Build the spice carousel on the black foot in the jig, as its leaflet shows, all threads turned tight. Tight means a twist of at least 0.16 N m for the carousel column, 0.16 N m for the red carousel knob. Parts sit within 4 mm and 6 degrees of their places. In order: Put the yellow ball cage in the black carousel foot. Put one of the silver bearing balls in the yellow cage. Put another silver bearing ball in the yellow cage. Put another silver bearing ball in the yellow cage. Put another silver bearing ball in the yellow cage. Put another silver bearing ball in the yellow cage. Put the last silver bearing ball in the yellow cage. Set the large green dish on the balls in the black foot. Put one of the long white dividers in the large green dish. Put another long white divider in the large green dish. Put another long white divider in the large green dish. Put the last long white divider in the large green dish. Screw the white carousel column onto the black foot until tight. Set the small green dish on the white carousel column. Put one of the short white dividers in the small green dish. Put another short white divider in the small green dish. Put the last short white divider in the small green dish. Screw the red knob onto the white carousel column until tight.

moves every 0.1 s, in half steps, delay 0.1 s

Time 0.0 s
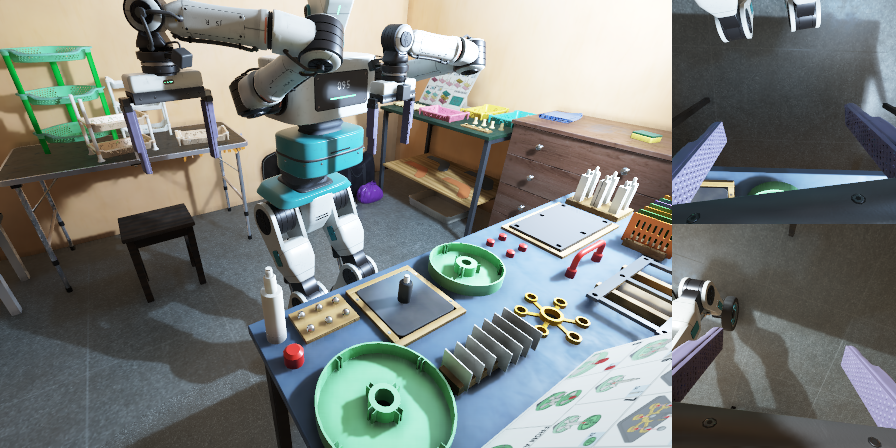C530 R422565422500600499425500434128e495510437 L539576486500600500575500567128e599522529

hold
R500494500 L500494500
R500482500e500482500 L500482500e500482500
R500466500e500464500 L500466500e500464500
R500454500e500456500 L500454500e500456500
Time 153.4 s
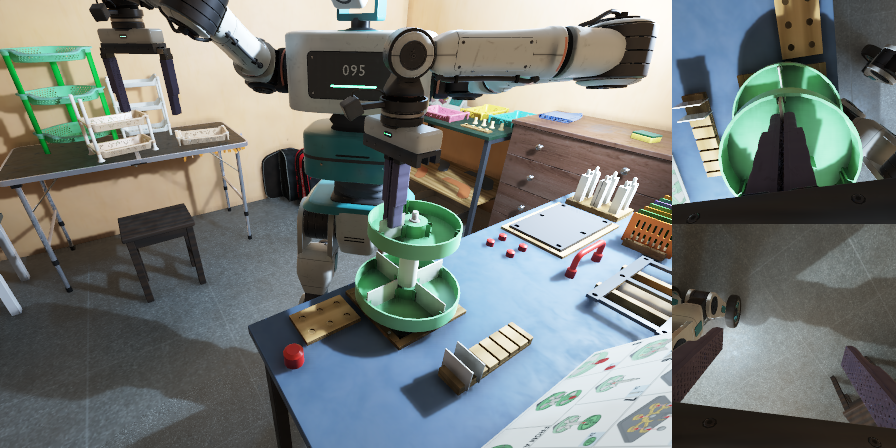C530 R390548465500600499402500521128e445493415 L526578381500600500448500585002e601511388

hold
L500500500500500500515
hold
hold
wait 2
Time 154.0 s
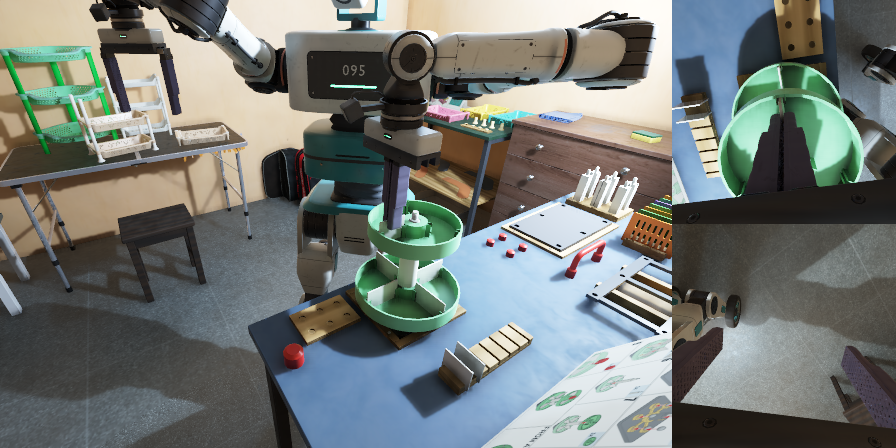C530 R390548465500600499402500521128e445493415 L526578381500600500448500585010e601511388

hold
hold
hold
L500482500
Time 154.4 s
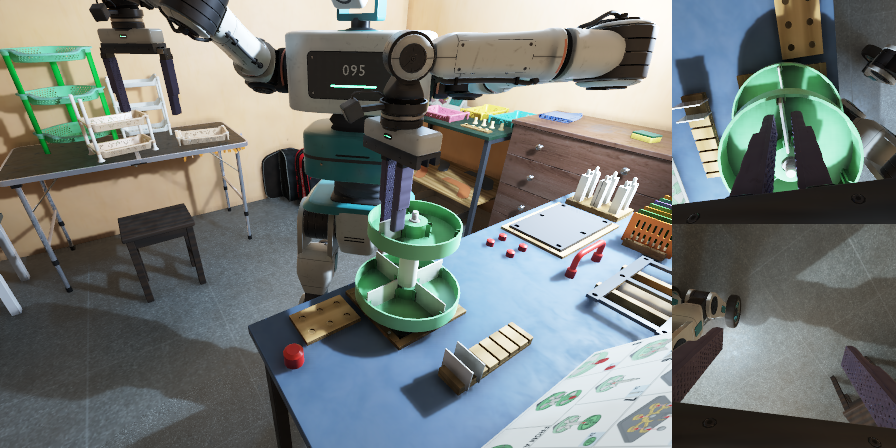C530 R390548465500600499402500521128e445493415 L526578381500600500448500585017e601511388

L502466498500498500500
L509462489500486500500
L520470476500470500500
L534486461500452500500
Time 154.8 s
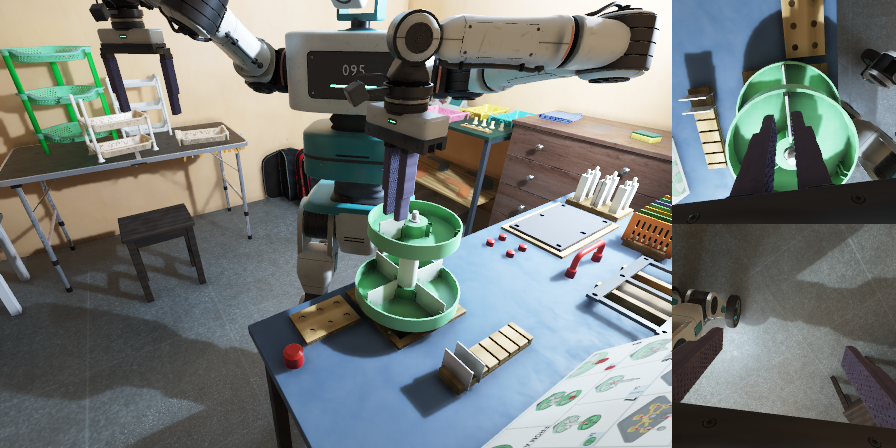C530 R390548465500600499402500521128e445493415 L528571380500600500442500581017e602509389

L543502448500436500500e531494515
L548514444500430500500
L548520444500428498500
L548534444500428498500
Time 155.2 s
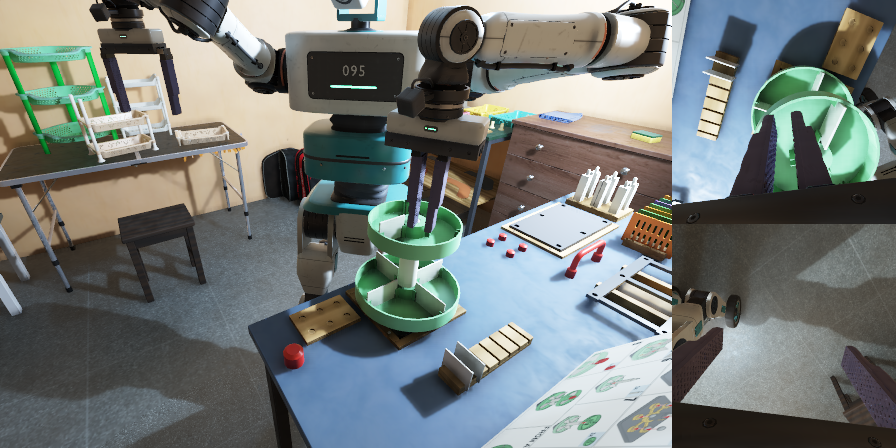C530 R390548465500600499402500521128e445494415 L537572369500600501410499545017e608508392

L548548444498430500500
L543566450498438500500
L536580455498446500500
L532588461498452500500
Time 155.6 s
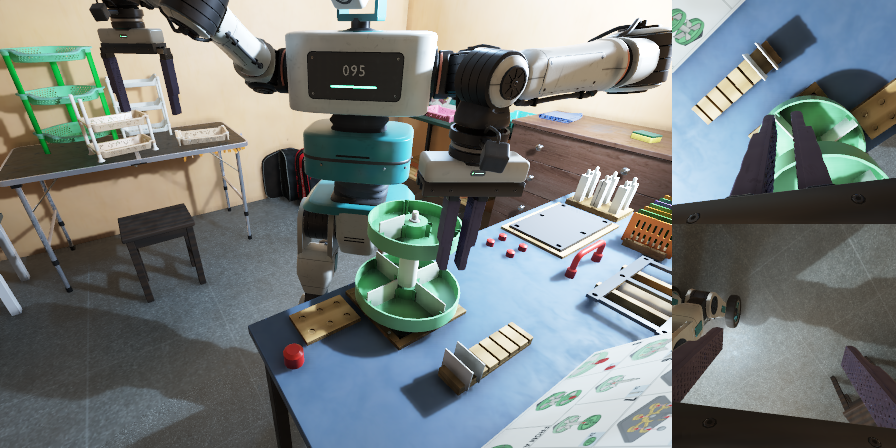C530 R390548465500600499402500521128e445494415 L547585357500600501400500495017e613513393

L532588463498454498500
L532584463500454500500
L527580466500458500500e496530496
L523562474498468500500e494520495
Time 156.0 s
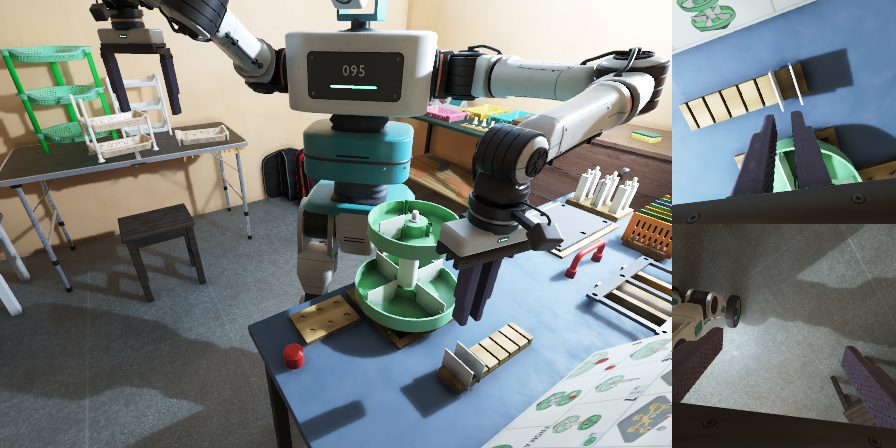C530 R390548465500600499402500521128e445494415 L554604349500600501408500460017e613522392

L514540483498478500500
L507520493
L502506496498498500500
hold
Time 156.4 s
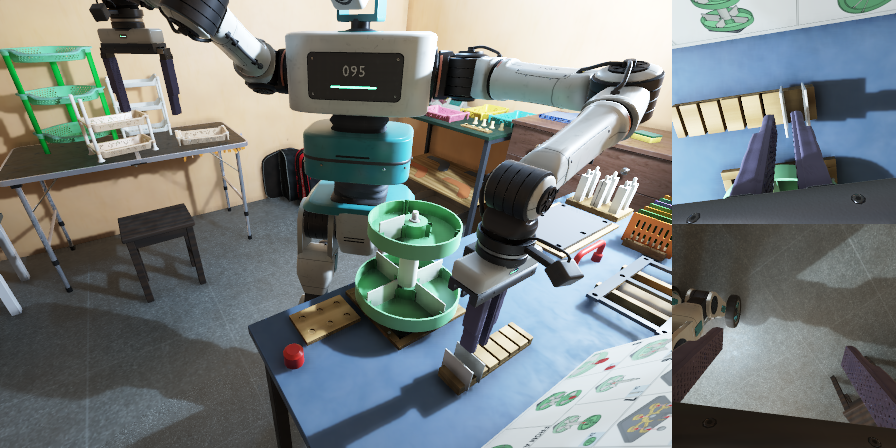C530 R390548465500600499402500521128e445494415 L557612346500600500415500448017e613525392

hold
L500516500
L500534500
L500542500
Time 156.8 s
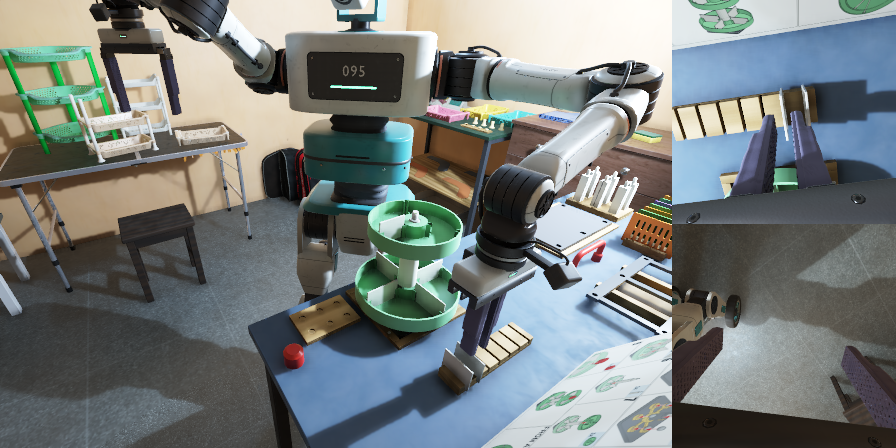C530 R390548465500600499402500521128e445494415 L557614345500600500415500448017e613526391

L500538500
L500524500
hold
hold
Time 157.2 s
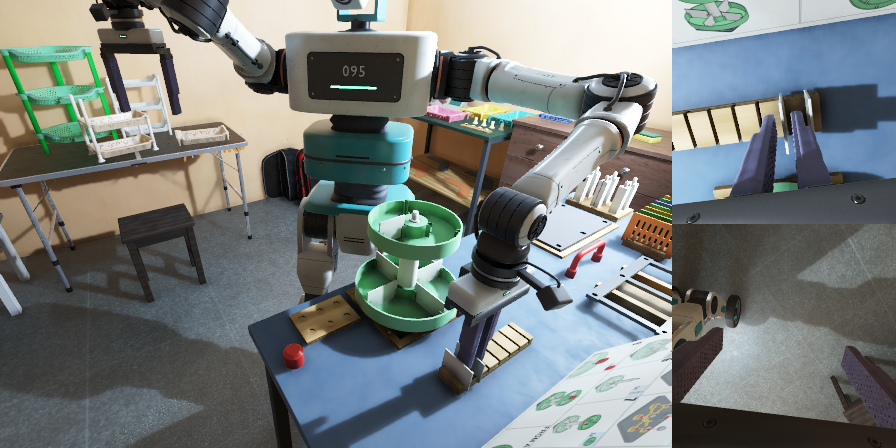C530 R390548465500600499402500521128e445494415 L557621345500600500415500448017e611529391

L500500502500500500483
hold
hold
hold
hold
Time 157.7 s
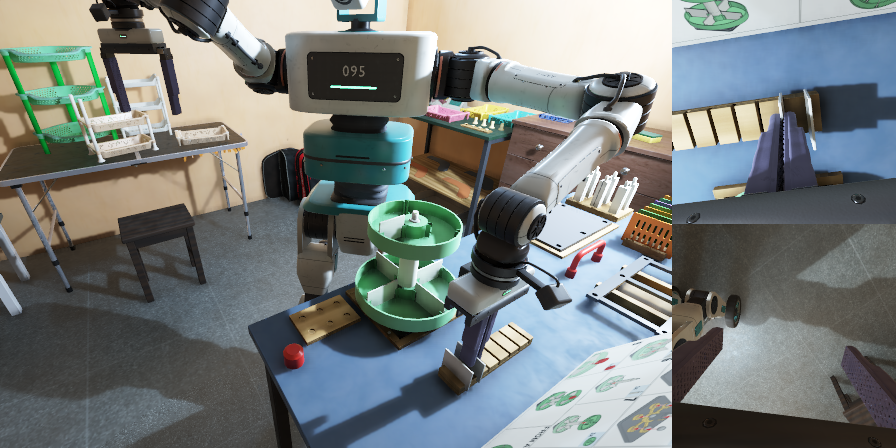C530 R390548465500600499402500521128e445494415 L557621346500600500415500448002e612529391

hold
L500478500
L500454502500498500500
L497428510500496500500
L496408520500492500500
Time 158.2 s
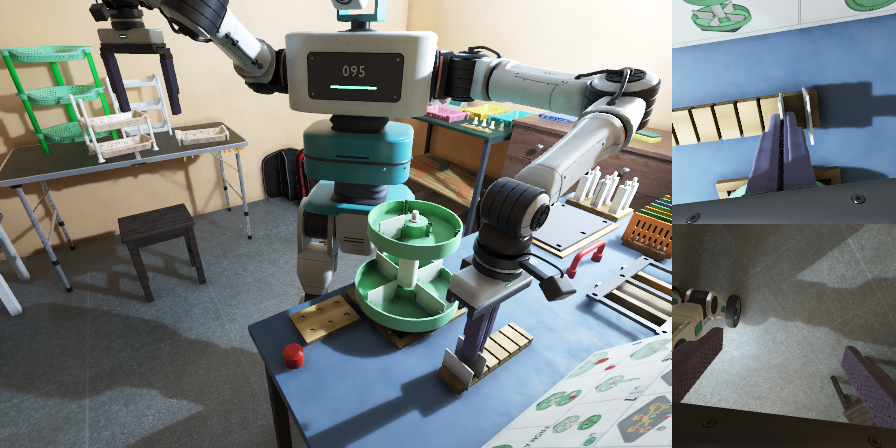C530 R390548465500600499402500521128e445494415 L557616346500600500415500447002e613527391

L495398528502488500500
L493398533502486500500e515454513
L492398537502486500500e511452513
L492398537502484498500e509456513
